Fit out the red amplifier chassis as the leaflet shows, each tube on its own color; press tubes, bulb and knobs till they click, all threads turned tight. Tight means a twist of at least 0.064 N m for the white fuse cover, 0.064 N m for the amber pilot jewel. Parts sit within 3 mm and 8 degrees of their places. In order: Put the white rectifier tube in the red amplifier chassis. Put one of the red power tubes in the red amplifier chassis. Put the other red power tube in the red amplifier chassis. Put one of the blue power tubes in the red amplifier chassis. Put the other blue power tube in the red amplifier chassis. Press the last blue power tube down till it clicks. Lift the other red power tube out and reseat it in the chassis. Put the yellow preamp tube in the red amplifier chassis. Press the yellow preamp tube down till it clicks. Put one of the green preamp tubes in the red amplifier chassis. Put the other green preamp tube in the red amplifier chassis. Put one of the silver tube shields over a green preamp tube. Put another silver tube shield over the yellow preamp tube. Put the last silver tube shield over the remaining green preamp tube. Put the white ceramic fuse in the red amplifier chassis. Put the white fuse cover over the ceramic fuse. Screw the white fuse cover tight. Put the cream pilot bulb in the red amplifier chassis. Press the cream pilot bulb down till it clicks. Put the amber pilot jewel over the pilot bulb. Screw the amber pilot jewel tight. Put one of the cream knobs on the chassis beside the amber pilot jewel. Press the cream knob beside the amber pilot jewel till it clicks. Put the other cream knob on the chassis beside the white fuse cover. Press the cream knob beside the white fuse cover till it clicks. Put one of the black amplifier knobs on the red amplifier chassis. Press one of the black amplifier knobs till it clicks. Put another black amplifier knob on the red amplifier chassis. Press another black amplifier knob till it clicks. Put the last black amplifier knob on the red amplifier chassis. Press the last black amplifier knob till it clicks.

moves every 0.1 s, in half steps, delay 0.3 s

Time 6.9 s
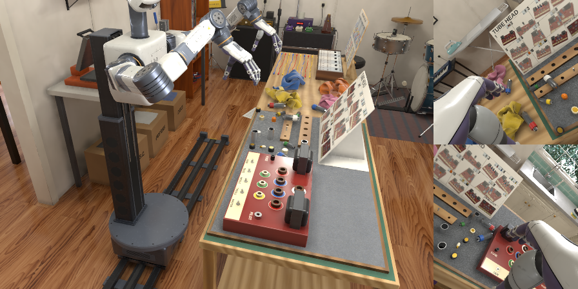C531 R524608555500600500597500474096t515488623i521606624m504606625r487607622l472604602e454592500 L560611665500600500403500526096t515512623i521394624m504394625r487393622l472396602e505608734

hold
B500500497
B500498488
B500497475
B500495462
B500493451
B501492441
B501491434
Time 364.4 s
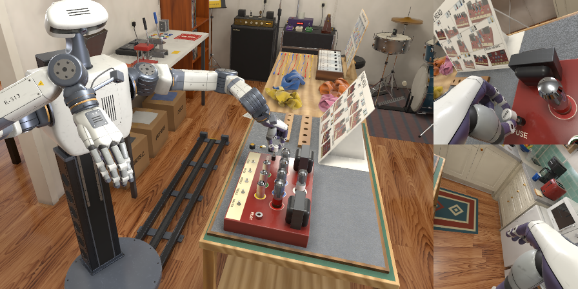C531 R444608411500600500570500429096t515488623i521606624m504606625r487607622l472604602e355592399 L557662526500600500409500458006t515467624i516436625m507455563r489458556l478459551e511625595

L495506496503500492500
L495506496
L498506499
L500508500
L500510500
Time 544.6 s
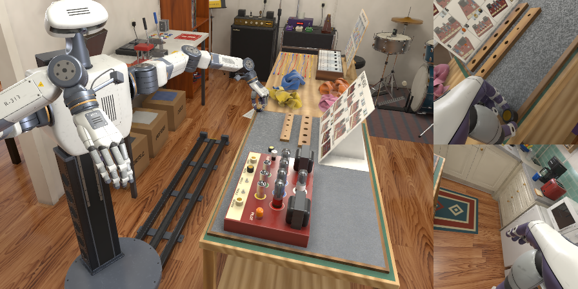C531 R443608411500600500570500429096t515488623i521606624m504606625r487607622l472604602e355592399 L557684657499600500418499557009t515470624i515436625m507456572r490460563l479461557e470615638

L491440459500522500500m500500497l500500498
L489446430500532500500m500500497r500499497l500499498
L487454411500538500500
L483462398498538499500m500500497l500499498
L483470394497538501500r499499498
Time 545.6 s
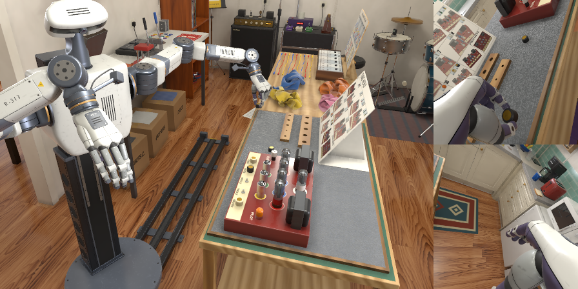C531 R443608411500600500570500429096t515488623i521606624m504606625r487607622l472604602e355592399 L552666629499600501447499585009t515470624i516436625m507456563r490458556l478459551e463606640

L481488391499534502500
L482490390499532502500
L482492390498532499500
L482492390498532499500
L482492390498532499500
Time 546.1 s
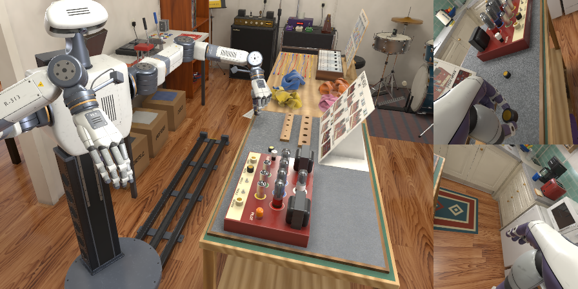C531 R443608411500600500570500429096t515488623i521606624m504606625r487607622l472604602e355592399 L547662601499600500473499596009t515470624i516436625m507455563r490458556l478458551e466605639

L483494388499532502500
L483496388499532502500
L482496390500532500500
L481496391498530499500
L480496389498530499500
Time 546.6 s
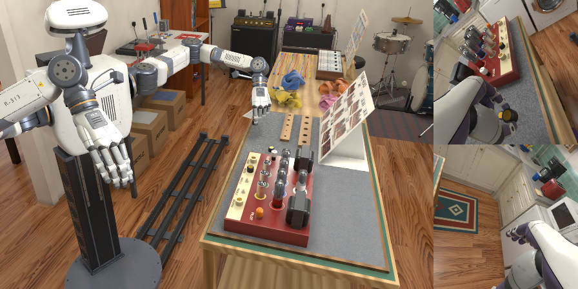C531 R443608411500600500570500429096t515488623i521606624m504606625r487607622l472604602e355592399 L543660573499600500501500600009t515470624i516436625m507455563r490458556l478458551e475606635

L480498389500532500500
L483498388500534500500
L482500390499532502500
L483502388497532501500
L480502389498534499500
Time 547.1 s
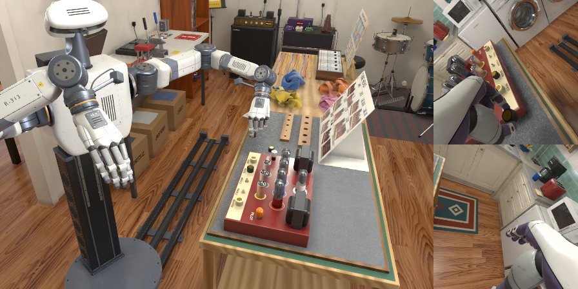C531 R443608411500600500570500429096t515488623i521606624m504606625r487607622l472604602e355592399 L538659545500600500529500596009t515470624i516436625m507455563r490458556l478458551e491609624

L482502390498534499500
L482504390500536500500e557512399
L483508392500536500500
L483508394501538498500
L483510409500536500500
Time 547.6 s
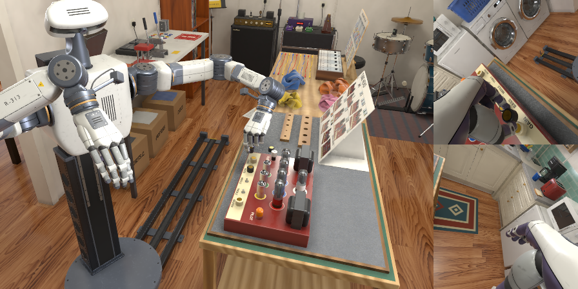C531 R443608411500600500570500429096t515488623i521606624m504606625r487607622l472604602e355592399 L533660517499600500555501583009t515470624i516436625m507455563r490458556l478458551e507614604

L487512430498534499500
L494518457498524499500
L496528482
L499528496500504500500
hold
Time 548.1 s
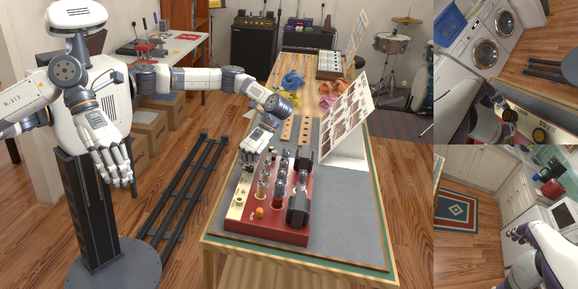C531 R443608411500600500570500429096t515488623i521606624m504606625r487607622l472604602e355592399 L529662493499600500578501562009t515470624i516436625m507455563r490458556l478458551e517617578

L500504500
hold
hold
hold
L502502501501500496500
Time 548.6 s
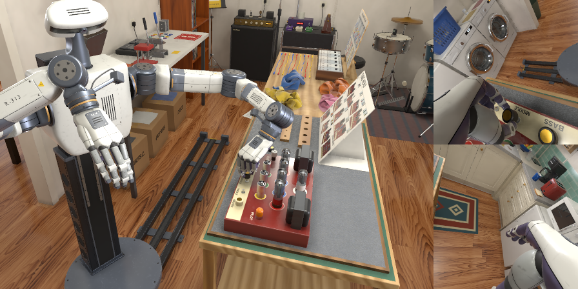C531 R444608411500600500570500429096t515488623i521606624m504606625r487607622l472604602e355592399 L529667490499600500582501557009t515470624i516436625m507455563r490458556l478458551e518619574

L504506501502500494500
L502506501504500495500
L500506500
L498506499
L500510500
